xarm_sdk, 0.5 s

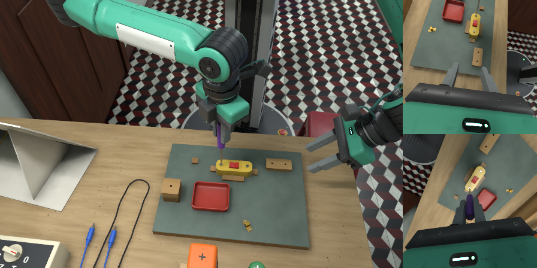R 562 93 162, -1 0 -100, 56 83 0, 16. L 519 293 102, 14 -65 -75, -98 -21 0, 48. Camera 993 222 700, -59 -24 -77, -33 94 -4
right.set_servo_cartesian([562.1, 92.7, 161.9, -180.0, -0.3, 145.8])
right.set_gripper_position(123)
left.set_servo_cartesian([518.8, 293.4, 102.0, 179.9, -41.5, -77.7])
left.set_gripper_position(372)

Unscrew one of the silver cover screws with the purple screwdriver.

right.set_servo_cartesian([560.9, 93.8, 161.7, -180.1, -0.1, 77.8])
right.set_gripper_position(2)
left.set_servo_cartesian([518.7, 293.3, 102.0, 179.9, -41.5, -77.7])
